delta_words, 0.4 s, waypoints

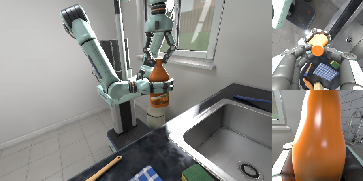R 157 235 579, 99 0 12, 12 0 -99, 0, tips 0 -13 172, 15 5 174, -15 6 174. L 96 109 568, 0 100 0, 94 0 -33, 27, tips 0 28 176, 15 -24 178, -15 -19 177. Camera 1328, -3 42 91, 100 7 0

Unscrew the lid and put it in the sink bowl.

R near 1 tipleft 1t500517491i500486495m500486494 L right 2 up 2 ccw 18 close 16t500472488i500523491m500521491
